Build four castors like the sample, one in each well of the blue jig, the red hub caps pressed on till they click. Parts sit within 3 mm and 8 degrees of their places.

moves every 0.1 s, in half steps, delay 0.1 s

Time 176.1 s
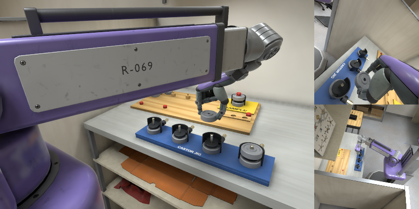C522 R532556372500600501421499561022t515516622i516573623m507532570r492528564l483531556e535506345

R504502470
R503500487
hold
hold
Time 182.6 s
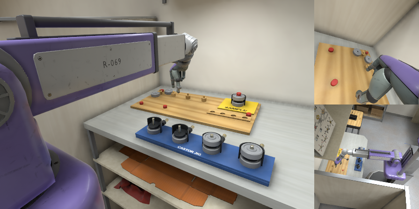C522 R514562465500600499485501599037t515509622i516586623m507537587r492532578l482532570e509510420

R478516626504528499500
R480516613504526499500
R485512591502522499500
R489510567502516499500
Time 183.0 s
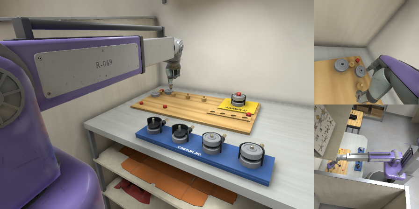C522 R510565490500600499504501600037t515509622i516586623m507537587r492532578l482532570e502513441

R494506539502510499500
R496502518
hold
hold
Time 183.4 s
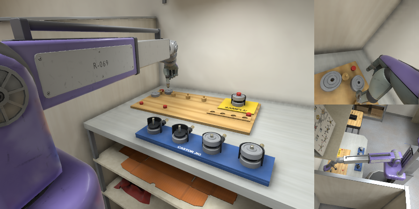C522 R508566498500600499510501599037t515509622i516586623m507537587r492532578l482532570e500515446

hold
hold
hold
R501496496
hold
hold
R501496498
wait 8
R501500498
R501506498
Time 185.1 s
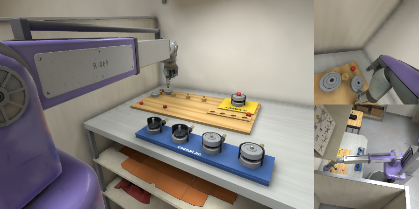C522 R509566497500600500510500599037t515509622i516586623m507537587r492532578l482532570e501515446

R501520498
R501530498
R501536498
R501534498t500501500i500498500
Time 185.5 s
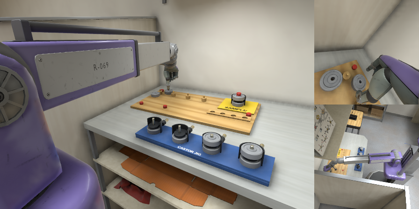C522 R509571497500600500510500599037t515509622i516586623m507537587r492532578l482532570e501520446

R501526496t500504500i500494500
R501514496i500496500
R501504498i500494500
Ri499493500
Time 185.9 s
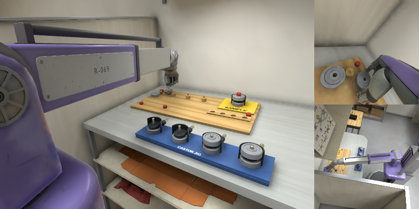C522 R509577497500600500510500599032t515512622i516581623m507537587r492532578l482532570e501523446

Rt500502500
Rt500502500i500494500
Rt500504500i500496500
hold
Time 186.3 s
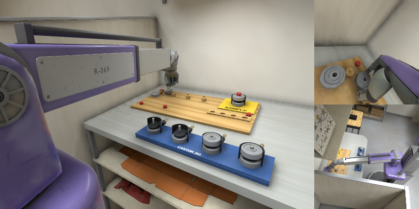C522 R509577497500600500510500599027t515513622i515575623m507537587r492532578l482532570e501524446

Rt501512498i501489499m500498497r500499497l501500498
Rt501519496i502481497m500498496r500499496l501499496
Rt502521495i503479496m500498496l502499496
Rt502522495i503476495m500498496r500499496l502499496
Rm500498496r500499496l502500496
